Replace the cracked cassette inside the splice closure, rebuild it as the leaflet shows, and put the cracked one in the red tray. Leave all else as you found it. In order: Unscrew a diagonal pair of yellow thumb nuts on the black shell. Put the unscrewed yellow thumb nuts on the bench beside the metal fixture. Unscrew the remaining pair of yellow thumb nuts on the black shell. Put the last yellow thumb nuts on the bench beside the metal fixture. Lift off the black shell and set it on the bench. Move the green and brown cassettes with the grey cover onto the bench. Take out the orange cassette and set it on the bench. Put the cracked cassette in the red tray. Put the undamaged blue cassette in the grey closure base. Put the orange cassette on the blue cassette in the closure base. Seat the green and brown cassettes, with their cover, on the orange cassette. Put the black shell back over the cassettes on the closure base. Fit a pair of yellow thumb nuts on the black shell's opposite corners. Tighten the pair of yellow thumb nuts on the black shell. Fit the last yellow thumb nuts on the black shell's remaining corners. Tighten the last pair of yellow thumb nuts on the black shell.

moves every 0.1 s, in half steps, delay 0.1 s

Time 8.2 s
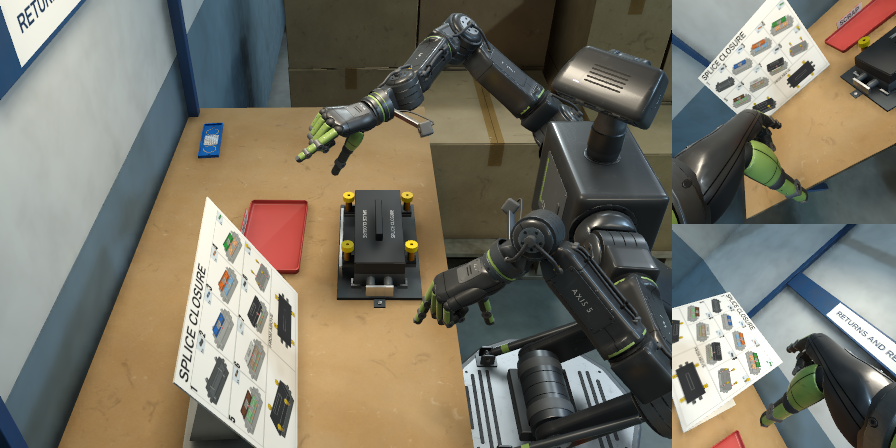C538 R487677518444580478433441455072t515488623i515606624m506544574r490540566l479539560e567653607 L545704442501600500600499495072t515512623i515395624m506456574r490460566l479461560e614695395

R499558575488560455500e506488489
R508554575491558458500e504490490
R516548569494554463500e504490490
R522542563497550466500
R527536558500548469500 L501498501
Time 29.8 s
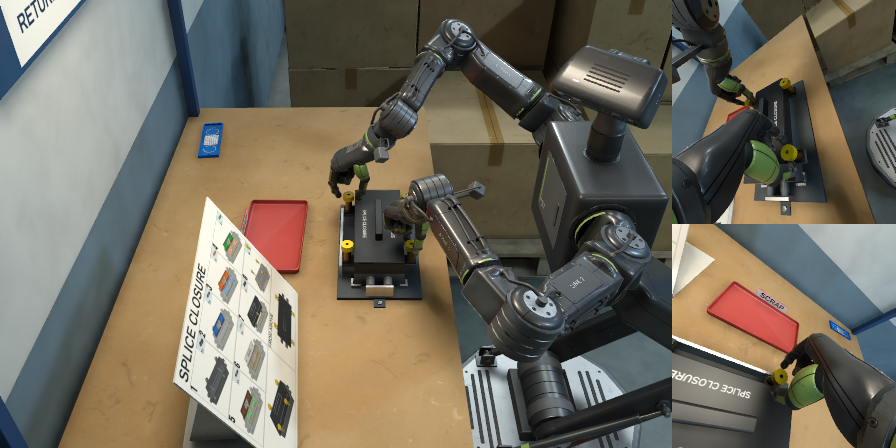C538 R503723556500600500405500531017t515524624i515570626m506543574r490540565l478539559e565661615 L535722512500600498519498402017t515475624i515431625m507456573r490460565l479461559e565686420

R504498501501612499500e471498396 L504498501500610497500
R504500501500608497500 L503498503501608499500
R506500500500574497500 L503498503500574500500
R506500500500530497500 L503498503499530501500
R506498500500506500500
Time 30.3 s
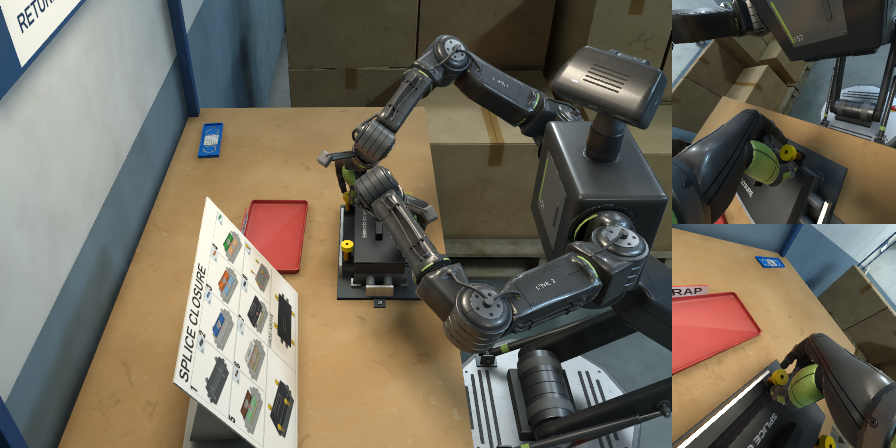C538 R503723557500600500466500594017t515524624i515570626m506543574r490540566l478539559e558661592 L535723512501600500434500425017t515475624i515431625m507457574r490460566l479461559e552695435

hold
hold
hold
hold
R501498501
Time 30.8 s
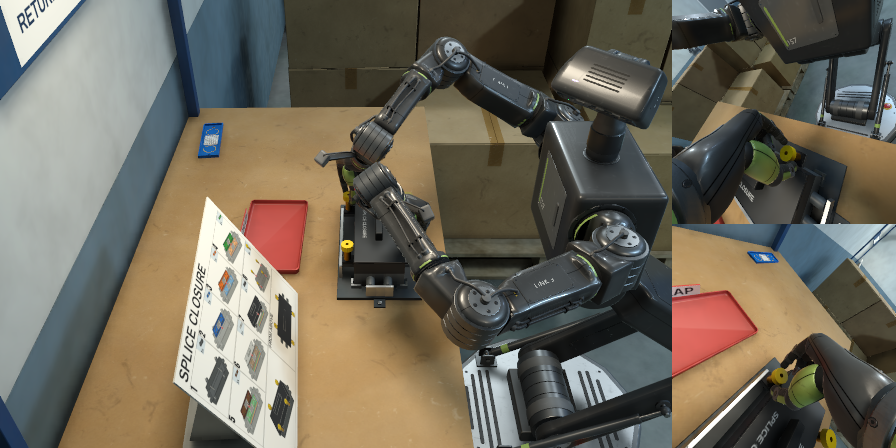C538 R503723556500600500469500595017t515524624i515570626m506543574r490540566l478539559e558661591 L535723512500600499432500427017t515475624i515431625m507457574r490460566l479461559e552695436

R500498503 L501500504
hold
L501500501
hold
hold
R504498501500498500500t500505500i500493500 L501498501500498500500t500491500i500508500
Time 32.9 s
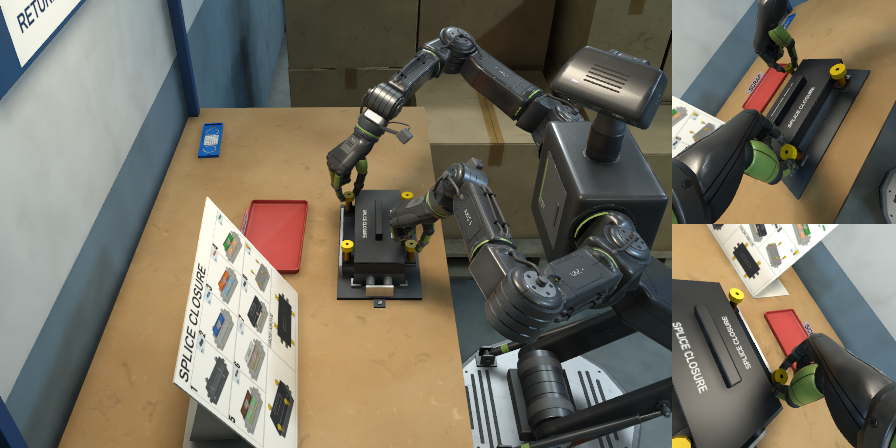C538 R504723556500600500422501437009t515529624i515563626m507544566r490541558l478541553e568676632 L535723512501600499592499462009t514471624i516437625m507456564r490459558l479460552e563673427

R501498501500410500500 L501496501500412500500e473442582
R501498501500408500500 L501496501500408500500e478438594
R503498500500400500500m500501499r499501499 L501496501500400500500r500499499l500499499
R503498500500392500500 L503498503497394500500e494438609
R503498500500390500500 L503498503499390499500e522414617
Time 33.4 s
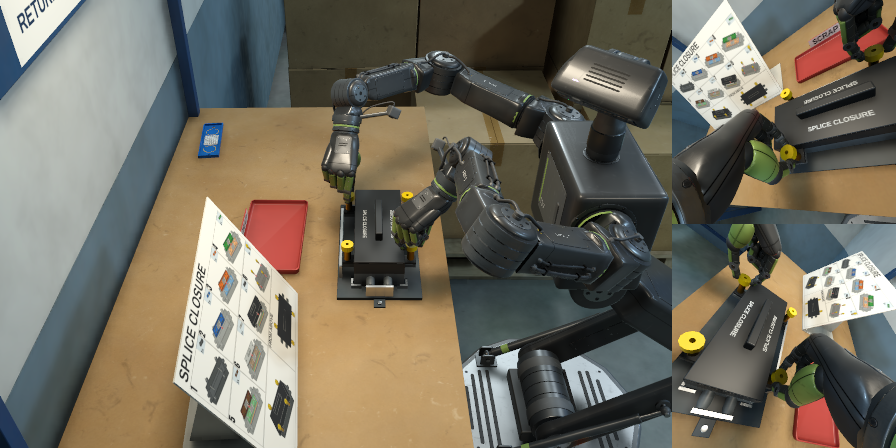C538 R504723556500600501499501400009t516529624i515563626m507544563r490542556l478542551e557688621 L535723511501600500588500547010t514471624i516437625m507455563r490458556l478458551e558658452

R504498501499400501500 L501496501500398500500e524436599
R504498501500440500500 L501496501500438500500
R503498500501480499500 Lt505486496r500499500
hold
hold
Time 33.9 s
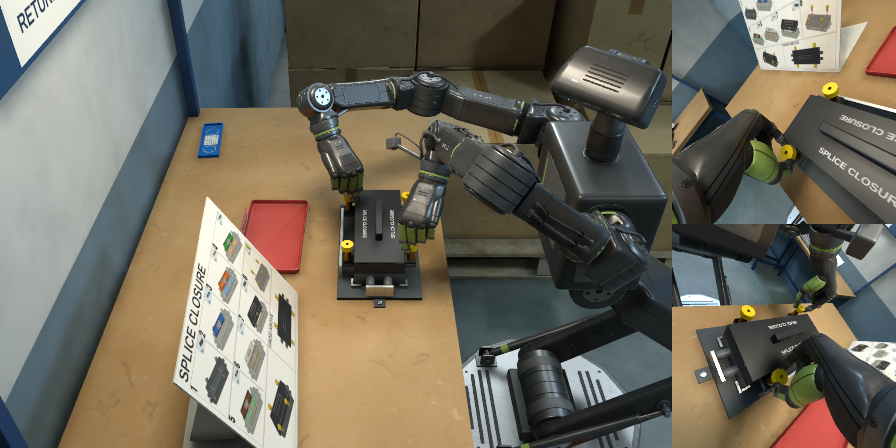C538 R504723556501600499554499416010t515529624i515563626m507545563r490542556l478542551e551688608 L535723511500600499548501588010t513471624i516437625m507455563r490457556l478458551e561650464

R501498501501506501500t501510498i502489497 L501496501499506499500t504490498i501509498
R501498501501518501500t500503499i500497499 L501496501499518499500t501497499i500503499
R501498501501554501500t500499500i500501500 L501496501501554499500t499501500i500499500
R501498501501590501500t501496500i500503500e541496590 L500498500501590499500t499503500i500497500e512506428
R501498501500606500500t501495500i500506500 L501498501499604499500t499503500i500497500
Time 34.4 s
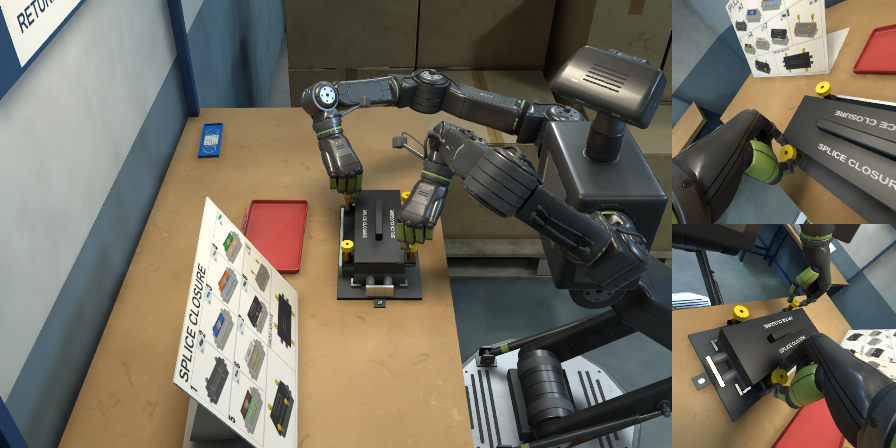C538 R504723557500600501528501404012t515528624i515565626m507545563r490542556l478542551e556688619 L535723512500600499571501571012t514472624i515435625m507455563r490457556l478458551e563650456

R500498500499608501500i500505499m500499505r500499504l500500503e552476579 L503498500499606499500
R499498499499600501500t500499500m500500506l501498505e550452555 L501498499501600499500
R500496497499594501500m500500506r501497504l500499503 L503500497501592499500i500499500m500501504r500502503l501502502
R503496497499590501500i500499500m499500506r500499505l501498504 L503500497500588500500t501501500i500499500m500501506r500501504l500501503e522550415
R504496499499586501500r500499505 L501500499500586500500i500499500m500500506l500501502
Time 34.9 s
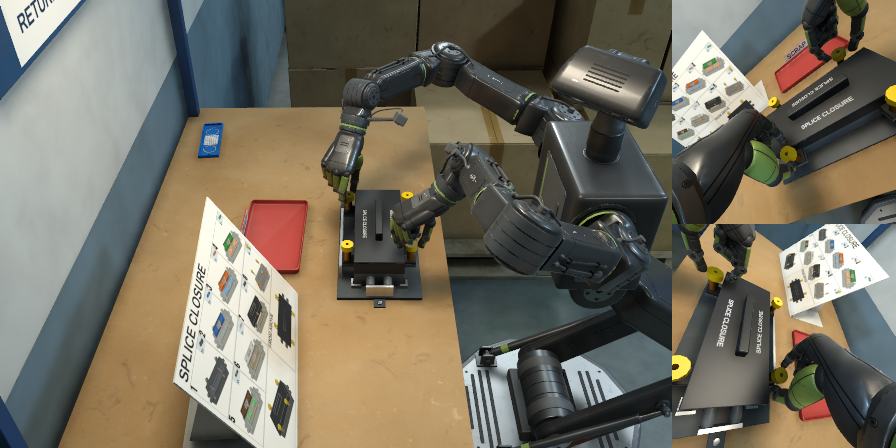C538 R503723557501600501439501421018t515524624i515571625m507544569r490540561l478540555e568676632 L535723512501600498599499485016t513475624i515432625m507456565r490458558l478459552e567661431

R503496500499586501500m500499503r500501503l501499503 L501498499501586499500i500499500m500500502r500500504l500501505
R500498500499586501500m500500502r500500502l500500502 L501500499500586497500m500500502r500500503
R500498500500586500500e497446452 L500500500501584499500m500500502l500500503
R500498500500586500500r500500501l500500501 L501498501501584499500m499499503r500500502l500500502e491560477
R501496499500590500500 L501498501501588499500m500500502r500500502l501501502e472582492
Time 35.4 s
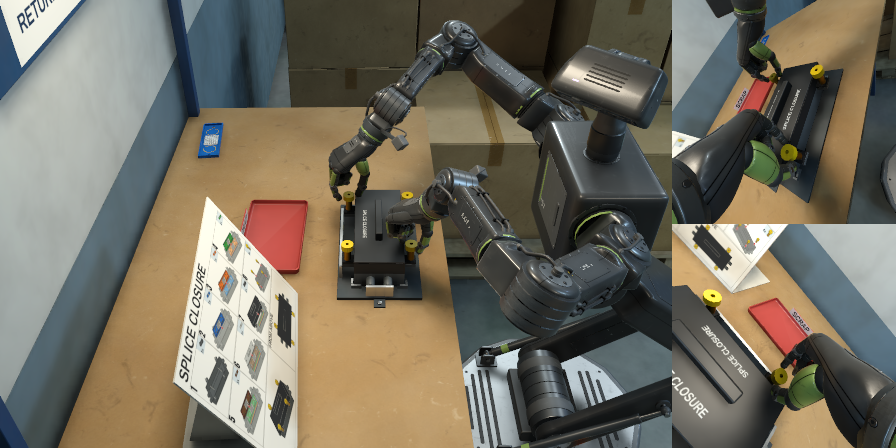C538 R503723557501600500401501489017t515524624i515570625m506543574r490540566l478539559e569662622 L535723512500600498558498418017t514475624i515431625m507456570r490458563l478460557e569676419

R503498500500592500500 L501500501501592499500m500500502e456596510
R503498500500598500500 L503500500500598497500m500500502r500501501e448584533
R503498500500606500500 L503498500499606499500m500500502r500501501
R503498500500610500500 L504498501500610500500
R506500500500608497500e469512403 L503498503500608500500m500500502r500501501
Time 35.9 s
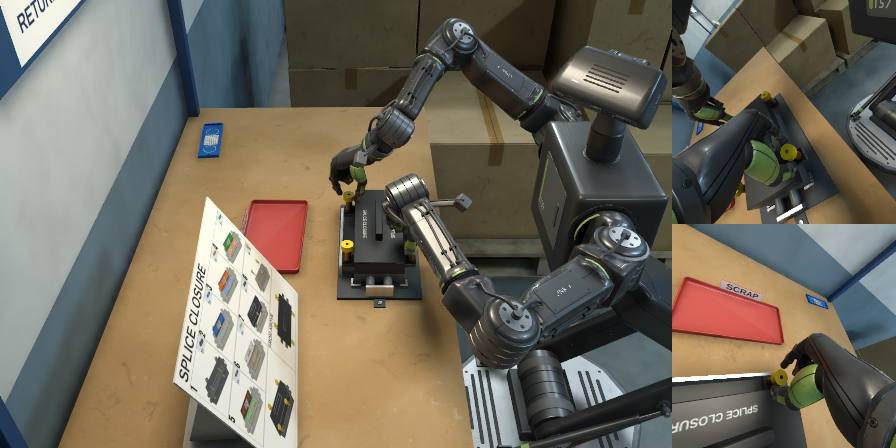C538 R503723557499600500431500572017t515524624i515570625m506544574r490540566l479539559e562657599 L535723512501600498470499405017t514476624i515431625m506456573r490459565l479461559e556694429

R506500500500574497500 L503498503500574500500
R504498499501530499500 L503498503499530499500
hold
L503498503499500501500
Rt500503500i500497500 L501498501t501497500i500503500
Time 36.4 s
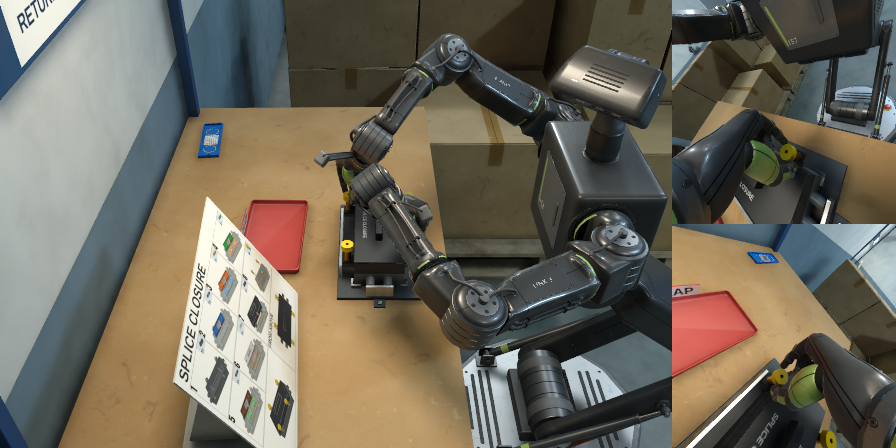C538 R503723557500600501468499595017t515524624i515570625m506544574r490540566l479539559e559658590 L535723512501600499432500427017t514476624i515431625m506456575r490460566l479461559e551695436

R501498501497498500500i500496500 L500498500i500504500
R501498501497496500500t500505499i500495499m500500499r500500499l500500499 L499498499499496501500t501495499i501505499m500500499r500500499
R503498503499492501500t500504500i500495500m500500501r500500501l501500500 L500498500500490503500t500497500i500505500m499500500r500500501
R504498501500482500500m500500501r500500501 L503498500500482503500t500497501i499500500
R501498501500452500500t499500500i500499500m500500501 L503498500500452500500r500500501e525494460
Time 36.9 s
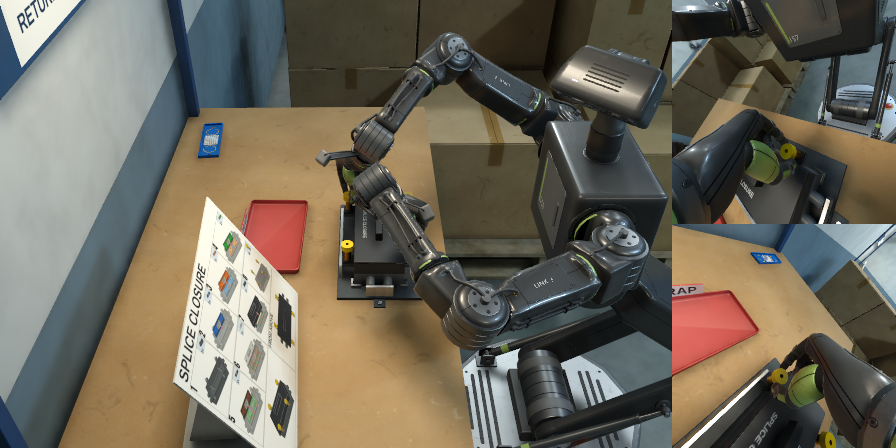C538 R504723557500600500464500593011t516528624i515565625m506543574r490540566l479539559e560658592 L535723512499600499436499423011t515471624i515434626m506456574r490460566l479461559e552695434

R501498501500416500500t500506498i501495498m500500498r500500498l500500499 L500500500500414500500t500499500i500503499
R501498501500396500500t500511496i502489496m500500497r500500497l500500497e526498590 L501498501501396501500t500495498i501510498m501500498r500500498l500500499
R501498501499394501500t500513496i502488496m500500497 L501498501500394503500t501490496i502515496m501500497r500500497l501500497e552472441
R501496501499400501500i502487497m500500497r500500497l501500497 L500498500501400501500t501488496i502515496m500500497r500500497e546456459
R501496501499404501500t500512497m500500497r500500497 L500496500503406503500t501487497i502515496m500500497r500500497l501499497
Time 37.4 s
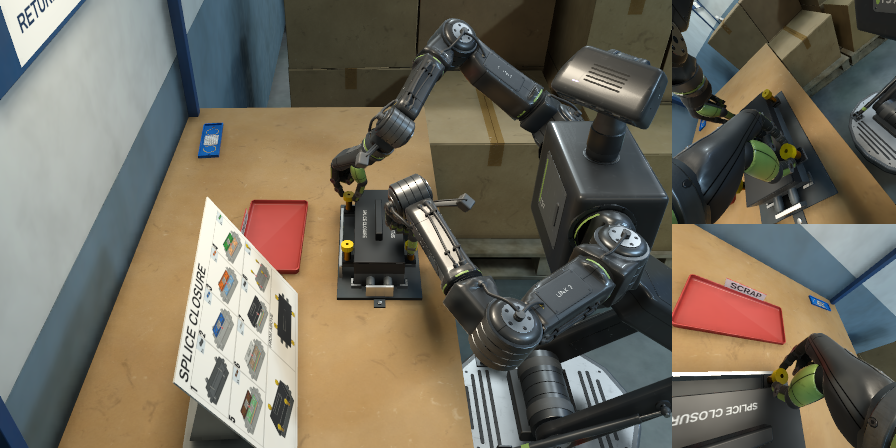C538 R504723557501600500407501537009t516529623i516564625m506544571r490540564l479539557e566659614 L535723512500600498512498401009t515470624i515435625m507456572r490460564l479461557e564688420

R503496500499408501500m500500497r500500497l501500498e521536576 L500496500503408503500m500500497r500500497l500500497
R503496500499410501500i501488496m500500497r500500497l500500498 L500496500501410501500t501487496m500500497r500500497
R503498500500412500500 L500496500501412501500i502513496m500500497r500500497l500500498
R501498501500414500500i501487495m500500497r500501497l500500498 L500496500501412501500
R500496500497414500500 L500496500501414501500m500500497r500499497l500499498e475450554
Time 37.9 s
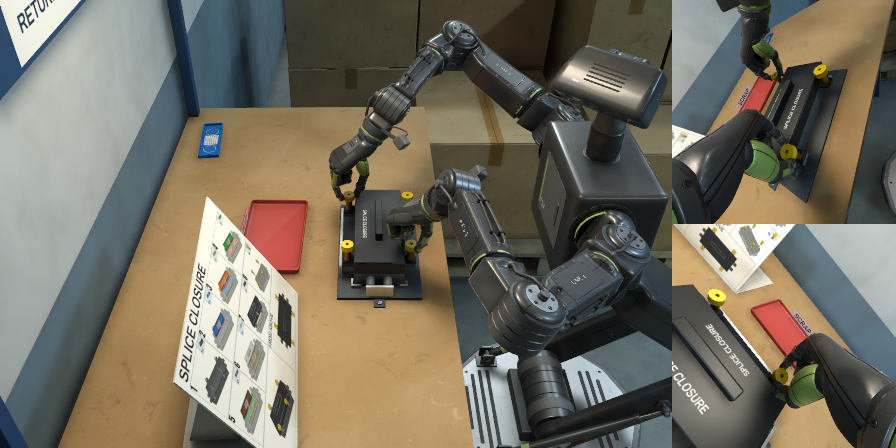C538 R504723556500600501411501455009t516530624i515565625m506544567r490540560l479539554e569671630 L535723512500600499582500443010t515471624i515437625m506456568r491460560l479461554e565677423

R500496500497414500500i502487496m500500497l500501498e479578516 L500496500500414500500
R501496501497412500500r499501498 L500496500500412500500m500500497
R503498500500408500500 L500496500500408500500t501486496m500500497r499499499l500499499e474444587
R501498499500402500500m500501499r499501499l500501499 L501496501500402500500
R503498500500396500500 L501496501500396500500e495430608
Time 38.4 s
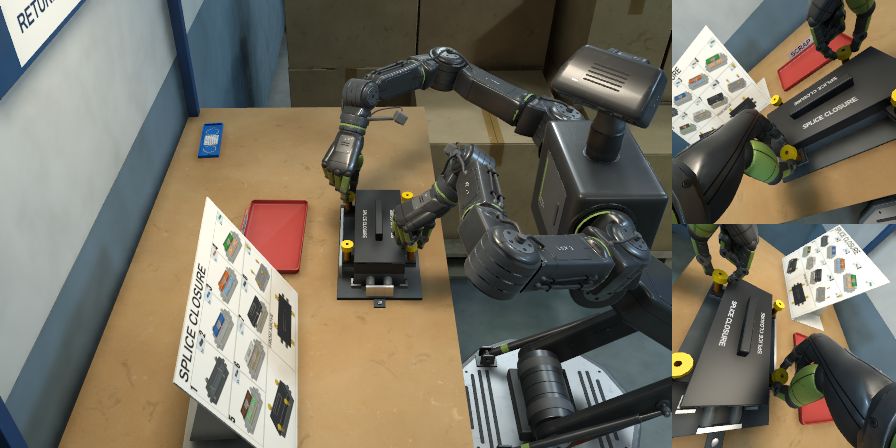C538 R504723556500600500474500404009t516530624i515564625m507544564r490541557l479540551e561687627 L535723511500600499597500523010t514472624i516438625m507456563r490459557l478459552e558664444

R503498500499392501500 L501498501500392500500t503485496i502511497m500499499r500499499l500499499e521408613
R504496499499392501500r500502499l500501500 L503496500499392501500e532416610
R504498499500426500500 L501496499500426500500e523452573
R503498497500470500500 L500496500500470500500
hold
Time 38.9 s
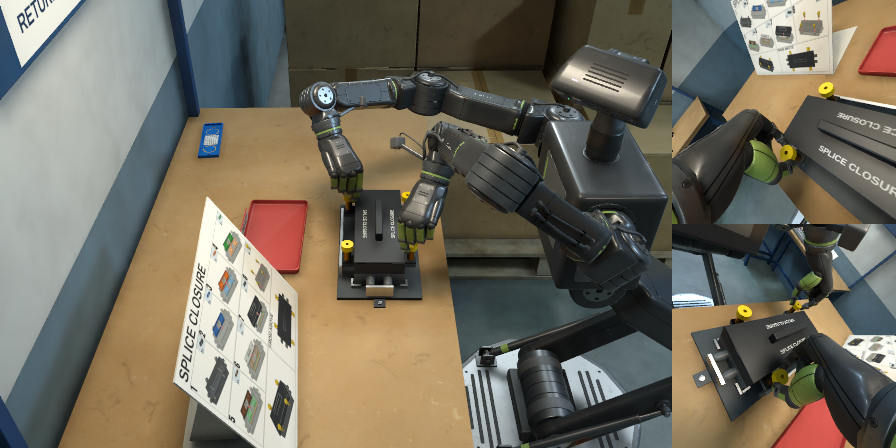C538 R504723556501600499553498415010t515529624i515564625m507545563r490543556l478542551e551689608 L535723511499600498549502587011t513472624i516437625m507455562r490458556l478458551e563648465

Lt506486496i501511496r500499499
L501498499500500500500
hold
hold
hold
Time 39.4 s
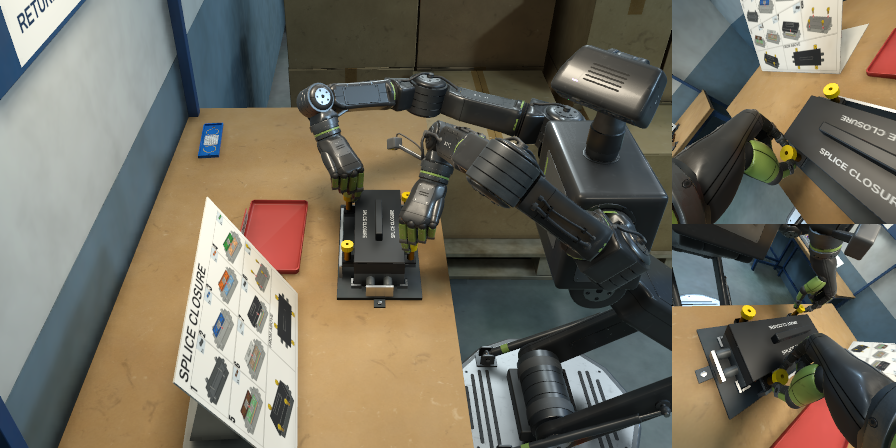C538 R504723556500600499554499416010t515529624i515564625m507545563r490543556l478542551e551689608 L535723511499600498548503588011t515472624i515438625m507455562r490457556l478458550e563648466

Ri502489497 Lt504486497i501510497
R501498499501506501500t500506499i501495499 L500496500501506499500t502493499i501505499
R501498499503518500500t500499500i500501500 L499496499501518499500t500501500i500499500
R501498499503554500500t500498500i500502500 L499496499500554497500t500502500i500498500
R501498499501592501500t501497500i500503500e541496593 L500498500500590497500t500503500i500496500
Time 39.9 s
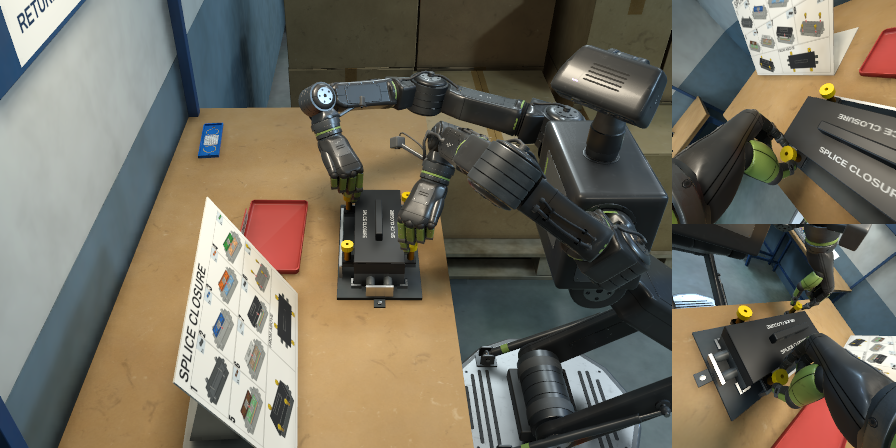C538 R504723556500600500537500407012t515528624i515565625m507545563r490543556l478542551e553690613 L534723511499600498564502577014t515475625i515437625m507455562r490457556l478458550e563648461

R503498500500606500500i500502500 L503498500500606497500
R503496500499606501500t500499500 L504498499500608497500e517530397
R501496499499600501500e549456556 L503500497499600499500t500500499
R501496499499594501500m500500501 L504502499499594499500
R500498500499590501500t500499500i500501500m500499505r500499502l500500503 L503500500500590497500
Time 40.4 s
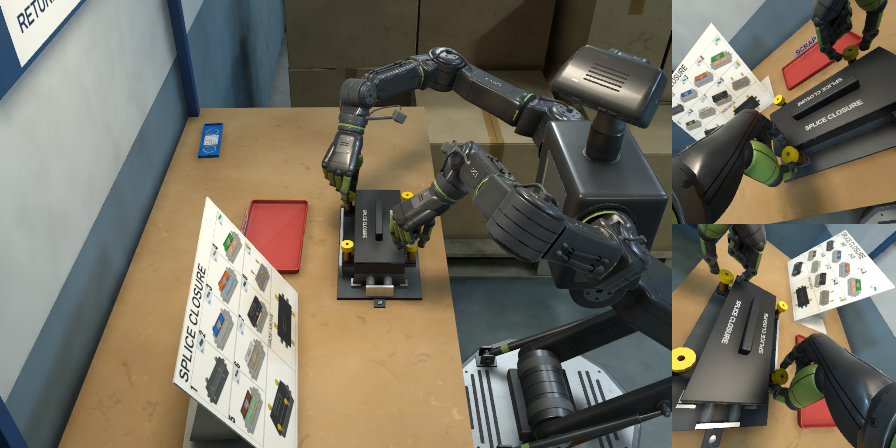C538 R504723556500600501446501416015t515526624i515567625m507545563r490543556l478542551e566681632 L534723511500600497600500493017t515476624i515433625m507455562r490457556l478458550e567656436

R500498500499586501500m500500506r500498506l501498505e523444500 L501498499501588499500t500499500i500499500m500501504r500501502l500501501e522554421
R501498499499586501500m500500506r500498504l500499503 L501500499501586499500i500498500m500501506r500502506l501502505
R503496497500586500500i500501500m500500502r500497504l501498504 L503500500501586499500m500500507r500501504l500502504
R503498500499586499500m500500502r500498504l501499504 L503498500501584499500m500500506r500502504l501501506
R501498501500588500500m500500502l501499503e487454445 L501498501501586499500m500500502r500501505e488562477
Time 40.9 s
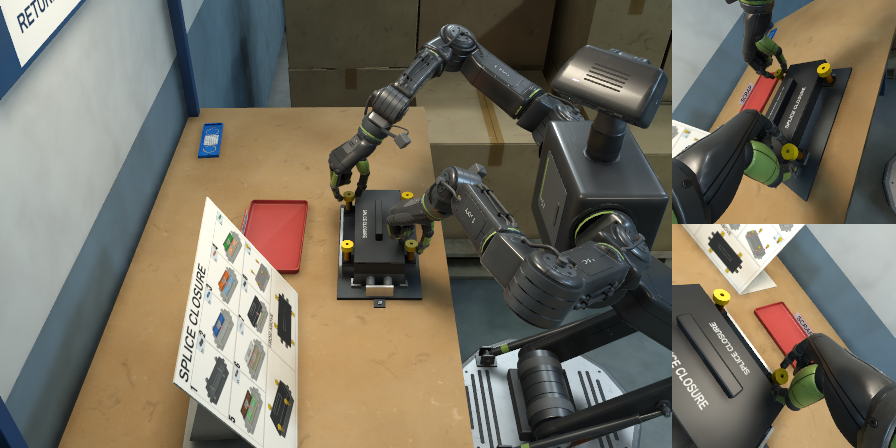C538 R504723556500600500402500481016t515525624i515569625m507544570r490539562l478539557e568668627 L535723511500600498564498423017t515476624i515431625m507456570r490459561l478460555e571671420

R501498501500590500500l500500502 L501498501500588497500m500500502l501500504e469582492
R501496499500592500500m500500502r500500502l500500501 L501500501499592499500m500500502l500500502e453594510
R501498499500598500500m500500502 L501500499499598499500r500500502e449586526
R503498500500606500500r500501501 L503500500500606497500m499500502
R504498501500610497500m500500502r500501501e471496398 L503498503500610497500m499500502
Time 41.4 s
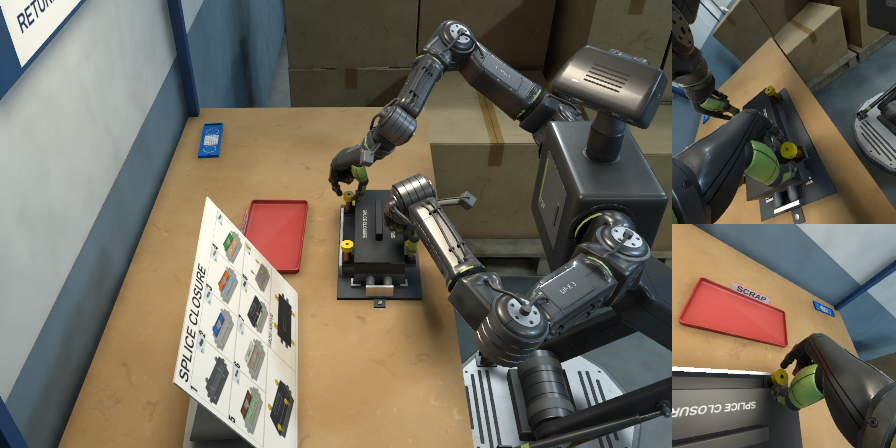C538 R503723556499600499418500557016t515525624i515569625m507544573r490539565l478539559e564660610 L535723511500600498489498401017t515475624i515431625m507456572r490460566l479461559e562689422

R504500501500608497500 L504498504500608500500
R506498500500574497500 L504498504500574500500m500500501
R506500500500530497500 L503498503500530500500
hold
R506498500500500500500
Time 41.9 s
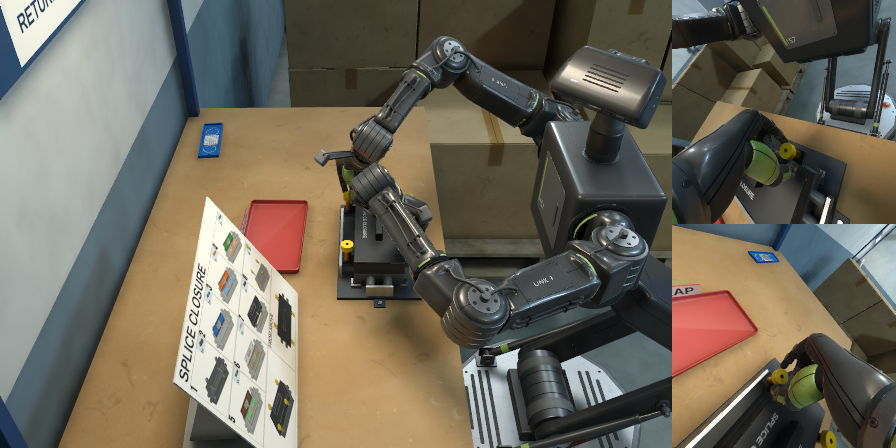C538 R504723557500600500468500595016t515525624i515569625m507544574r490540566l478539559e558661592 L535723512500600499431499427017t515476624i515431625m506456574r490460566l479461559e552694436

R503498500
Rt500502500i500498500 Lt500498500i499502500
R500500500500498500500t500505500i500494500 L501500501500498500500t500495500i500506500
R500498500500496500500t500504499i500496499m500500499r500500499 L503500503500496500500i500504499m500500499r500500499
R501498501500490500500t500503500i500496500m499500500r501500500 L503498503500490500500i500502500m500500501r500499500
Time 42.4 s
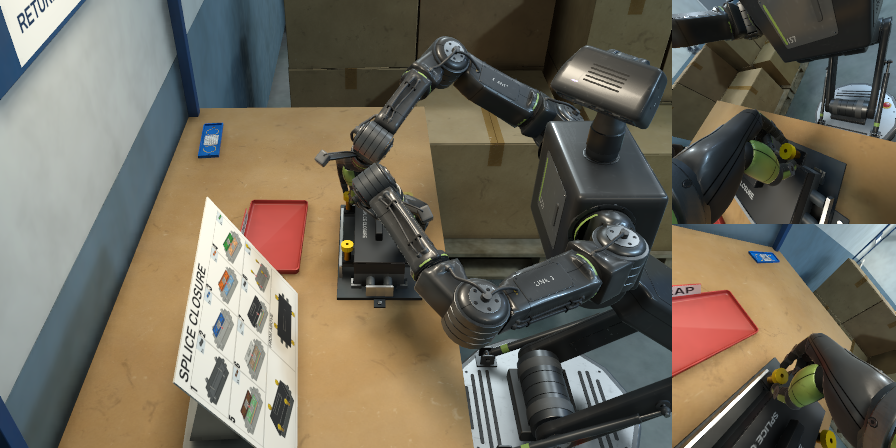C538 R503723556500600500467500595012t515528624i515566625m507544574r490540566l478539559e558661592 L535723512500600499432499426013t515473624i515433625m506456574r490460566l479461559e552694436

R501498501500482500500t500499500i500499500r501500500 L501498501500482500500t500497500i500499500
R501498501500452500500t500505499i500494499m500500499r500500499e513486535 L501498501500452500500t500499500i500502500e524490464
R501498501500416500500t501510498i502489497m500500497r499500497l500500497 L501498501499416501500t501494498i501507498m500500498r500500498l500500499
R503496503500398500500t501513497i502487496l501500497 L503498500500398503500t502489497i502513497m500500497r500500497l501500497
R503496503499396501500m500500497r500500497e528510594 L501498501501394501500t502488497i502513496m500500497e552472444
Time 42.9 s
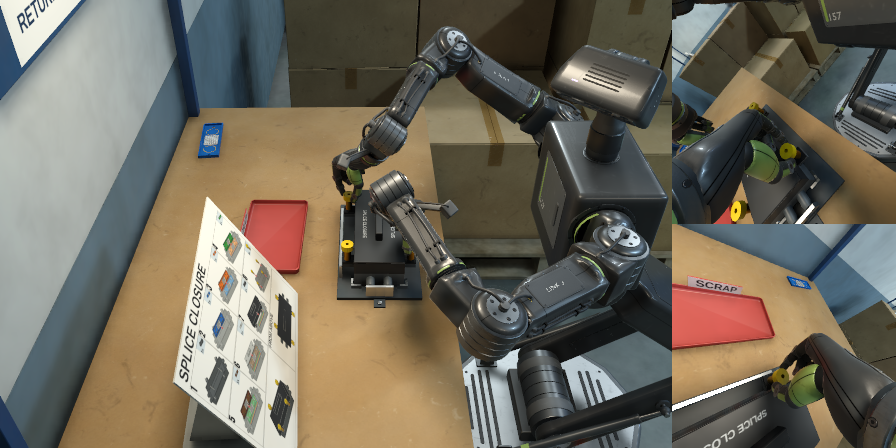C538 R503723556501600500421500562009t516530624i516564625m506544571r490540563l479539557e562659606 L535723512500600498483498402009t515470624i516434625m506456573r490459564l479460558e559691424

R501498501499400501500t500513496i502487496m500500497r500500497l501501498 L501498501501398501500i502513496m500500497r500500497e546452461
R501498501499404501500m500500497l501501498 L501496501501404501500t502488497m500500497r500500497l500500498
R501498501500408500500m500500497r500500497l500500498 L501496501501408501500i501512497m500500497l500500498
R501498501500408500500i501487496m500500497r500500497l500500498e519540563 L501498501501408501500m500500497r500500497l500500498
R500498500497410500500 L501498501501410501500t502487496m500500497l500499498
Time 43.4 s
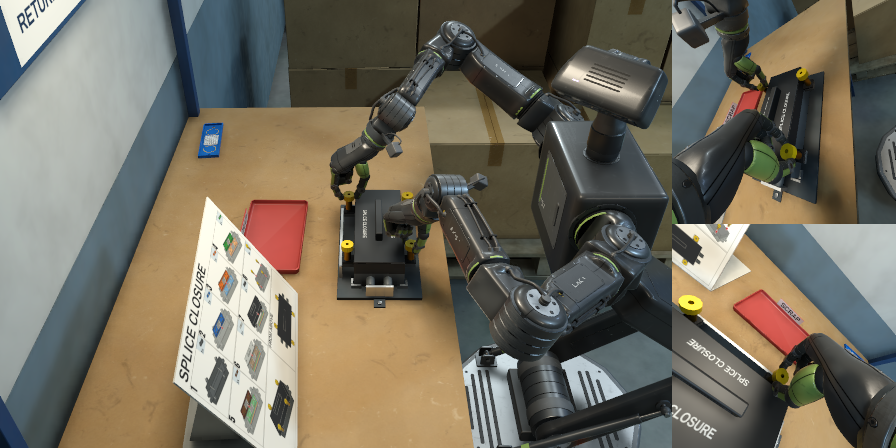C538 R504723556500600501403501476009t516530624i516564625m506544567r490540559l479540554e568667626 L535723512501600498567498426009t515470624i516436625m506456568r491460560l479460554e567680420

R500496500497412500500t500512497m500500497r500501498l500501498 L501496501501412501500m500500497r500499497l500499498e483450540
R500496503499414499500 L500496503501414501500
R501498501500416500500 L500498503499414501500m500500497r499499498l500499498
R501498501499414501500m500501498r500501499l500501499 L501498501499412501500e470448580
R501498501499412501500 L501496501500412500500e480442586
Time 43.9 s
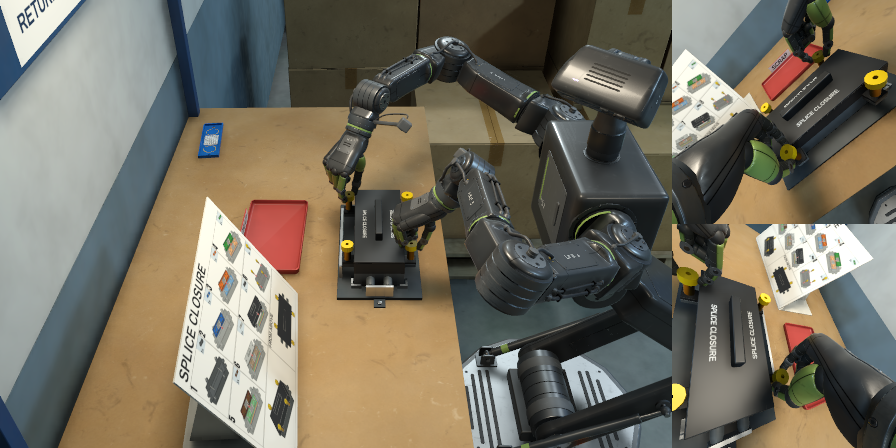C538 R504723556500600501443501418009t516530624i515564625m506544564r490541558l478541552e567678632 L535723512500600499599500489010t514471624i516437625m506456564r490459557l478459552e562670430

R501498501500404500500 L501496501500406500500i501510497m500499499r500499499
R501498499501394499500t499513496r499501499 L501498501497396500500e483450606
R501498499500390500500 L501498501497390500500e505432615
R503498500500394500500 L501496501499392501500e525426609
R504498499500426500500 L501496499500426500500t505487497r500499499e522452575
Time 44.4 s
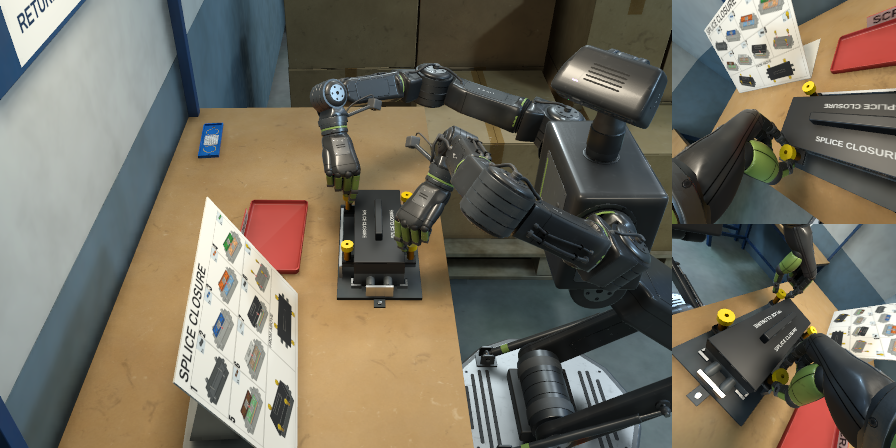C538 R504723557500600499542500409009t516530624i515564625m506545562r490542556l478542551e553688612 L535723511500600499560501580010t513471624i515436625m506455563r490458556l478459551e561650461

L501496499500470500500t505486496
R503498497503494500500
L500496500499498499500
L500496500
hold
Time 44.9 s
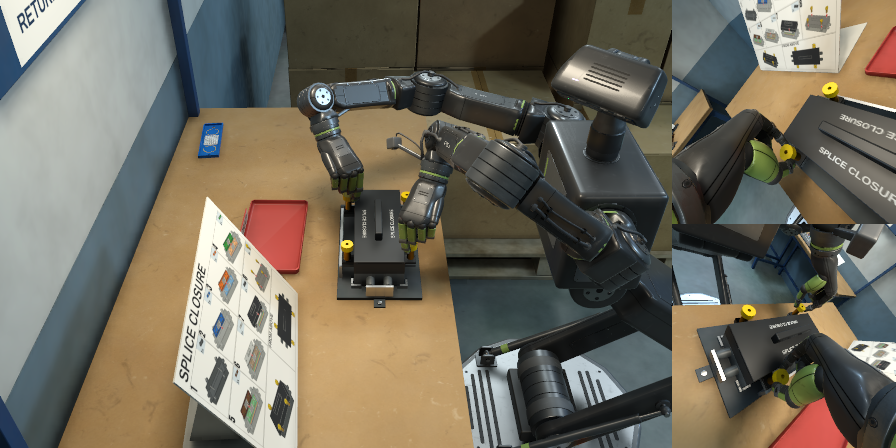C538 R504723557500600499554500416010t515530624i515564625m506545562r490542556l478542551e551688608 L535723511500600498548502588010t514471624i515436625m506455563r490457556l478459551e562648465

L501498499500500500500
hold
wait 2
Rt500512497i502488497r500501499 Lt505487497
R503498497500504500500t500506499i501494499 L500496497499506499500t503494499i501505499
R501498499500518500500t500499500i500501500r500499500 L499496499499518499500t500501500i500499500
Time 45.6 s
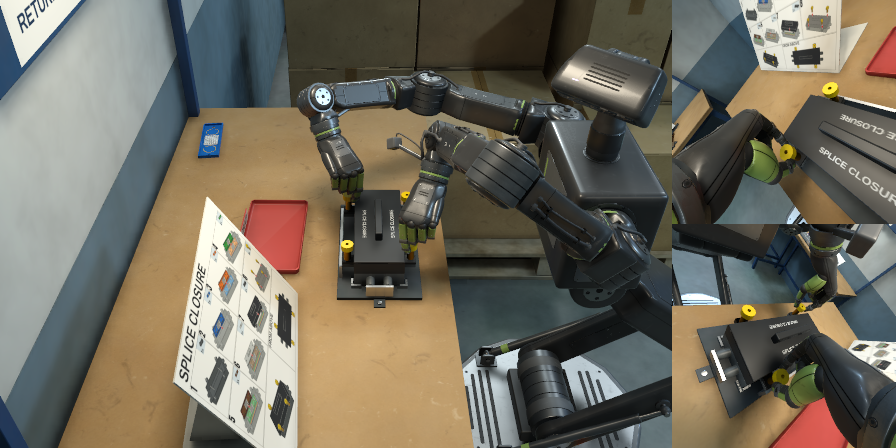C538 R504723556500600500553500415010t515529624i515563625m506545562r490543556l478542551e552688608 L535723511499600498550502587011t514471624i515436625m506455563r490457556l478459551e563648465

R501498499501554501500t500498500i500503500r500499500 L499496499500554497500t500502500i500497500
R501498499501590501500t500498500i500503500e541494590 L501498499500590497500t500502500i500496500
R503498500500606500500 L504498499499604499500
R503496500499606501500e553472577 L504498499499606499500e519526401
R501496499499598501500e549452553 L503500497499600499500t499499499
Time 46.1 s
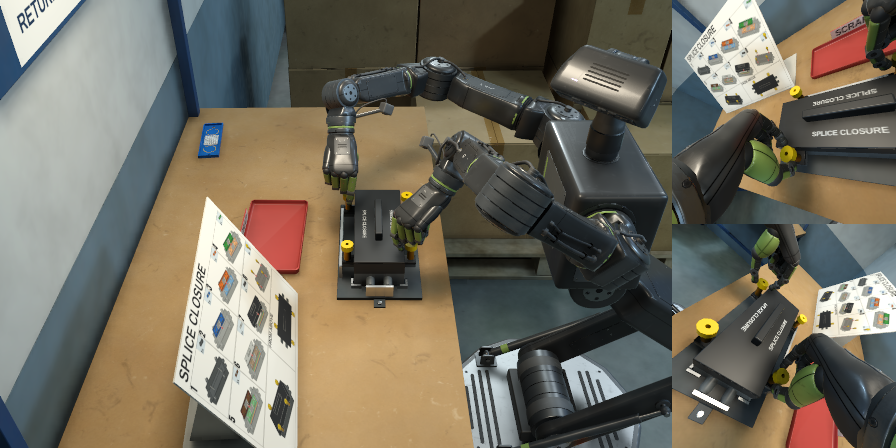C538 R504723557500600501479501402014t515527624i515567625m506545562r490542556l478542551e562685627 L534723512500600498596500528016t514475624i516433625m506455563r490457556l478459551e565651446

R499496499499590501500 L503500497499590499500
R500498500499586501500t500498500i500501500m500499505r500499502l501498502 L501500499500586497500m500500501r500501501l500500501
R501498499499584501500m500499506r500499506l500499503e524442498 L500498500501584499500
R503496500499584501500m500500506 L501498499501582499500r500500501
R503496500499584501500m500500502r500500503l500499505 L501498499501582499500e516548449
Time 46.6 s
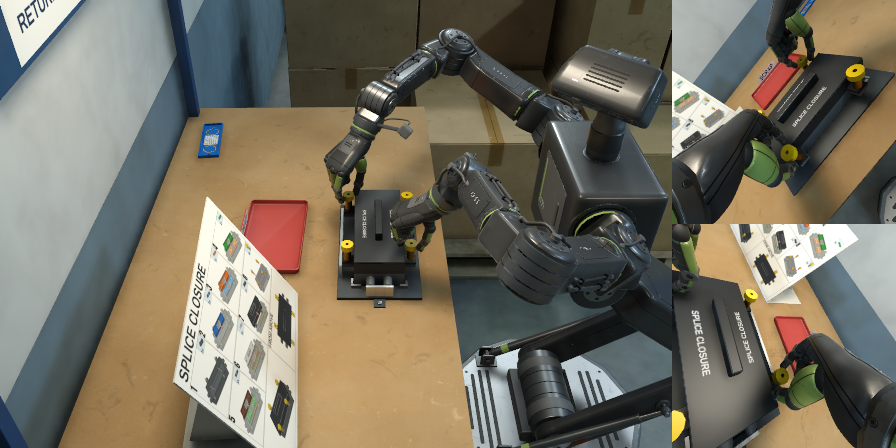C538 R503723556500600501419501442016t515525624i515568625m506544567r490541560l478541554e569673631 L535723512500600498590499456016t514474623i516432625m506455564r490458557l478459552e569662428

R500498500499584501500i499501500m500500502r500500502 L501500499501584499500t501501500i500499500m500501504r500501502l500500501
R500498500500586500500m500500502r500500502 L501500501501584499500t501501501m500501507r500503504l501503503e491560475
R501498499500590500500r500500502l501499502 L501498501500588500500m500501507r500502506l501501503e472580489
R501498499500592500500m500500502r500500502l501500502 L501498499499590499500m500500503e456596505
R501498501500598500500m500500502r500500502 L501500499500596497500m500500502l500500502e449592523
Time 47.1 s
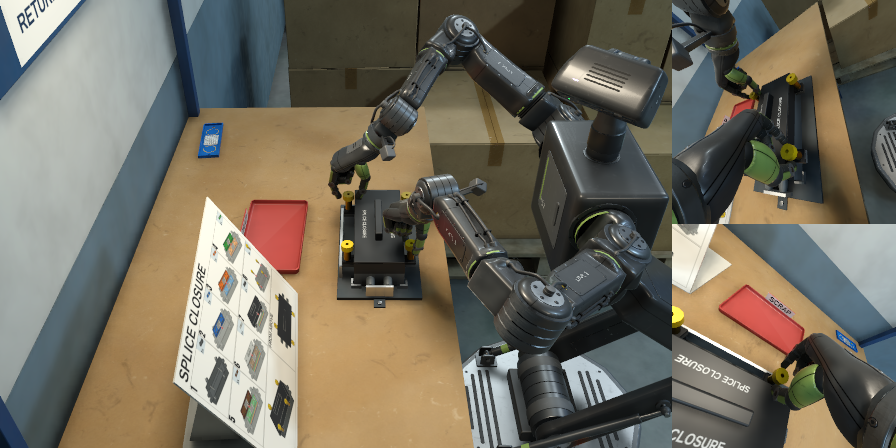C538 R503723556500600500404500527017t515525624i515570625m506544570r490540564l479539559e566658614 L535723512500600498522498403017t514475624i516431625m506457571r490460562l479460555e565684420

R501498501500606500500i500499500m500500502r500500502l500500501 L501500501500606497500m500500502r500500502
R504498501499610499500m500500502e472496397 L503500503500610500500r500500502l500500502
R506498500499610499500m500500502 L504498504500610500500i499500500m500500502r500500502l500500502
R507498499500582500500m500500502 L506498503500582500500m500500502r500500502
R506500500501538499500 L503498503500538500500l500500502
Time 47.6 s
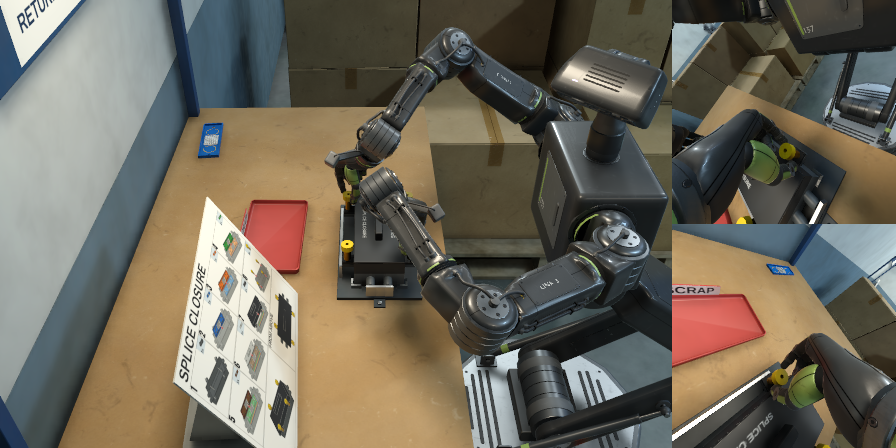C538 R503723557499600500465499593017t515525624i515569625m507543573r490540566l478539560e560658591 L535723512500600499435499424017t514475624i515431625m507457573r490460565l478460558e552694435

hold
Ll501500501
hold
R501498499499500499500
R500498500t500507500i500495500 Lt501495500i501506500
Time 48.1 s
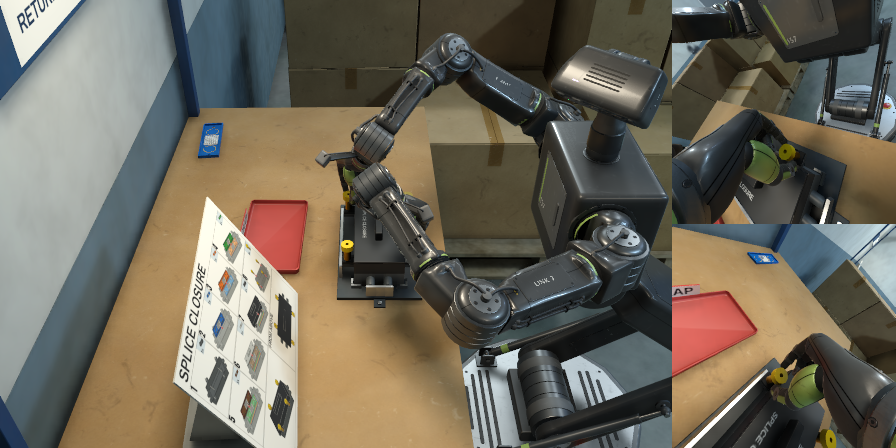C538 R504723557500600501468499595016t515525624i515569625m507543574r490540566l478539560e559658590 L535723512500600499432499426017t514475624i515431625m507457574r490460566l479460559e552694436

R501498501499498499500t500510500 L503498503500498500500i501510500
R500498503499494499500t500504500i500495500 L501496504500496500500t500495500i500505500
R500498503499488499500i500498500 L503498503500490500500t500496500i500498500
R500498503500476500500t501505498i501492498m500500499r500500499l500500499 L501498501500474500500t500496499i500505499
R500498503499442501500t501512496i502488496m500500497r500500497l501500497e516486547 L501498501500440500500t501491497i501511497m500500498r500499498l500500498e531488454
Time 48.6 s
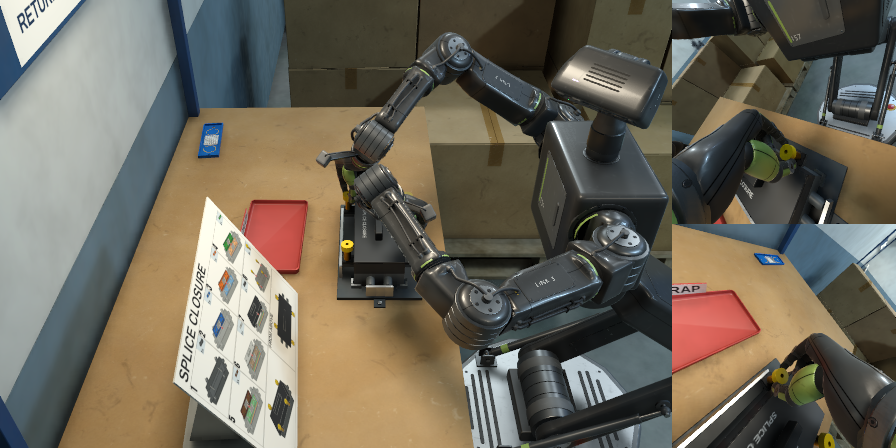C538 R503723557501600500462501592011t515529625i515565626m507543574r490540566l478539560e559658591 L535723512500600499437499422011t515471625i515434626m507457574r490460566l479460559e552694435

R501498501499408501500t501515496i502486496 L501498501499408501500t501486495i502516495m500500497r500500497
R501496501499394501500i502488496m500500497r500500497l501501497e528498594 L501498501500396503500t502486496m500500497l500500497
R501498501499396501500t501515496i502488496m500500497r500500497l501501497 L501498501501396501500m500500497r500500497e549466450
R501498501499402501500i502487496m500500497 L500496500501400501500i502514496m500500497r500500497l501499498
R501498501499406501500m500500497r500500497l500500498 L500496500501404501500m500500497r500500497l501499498e532454478
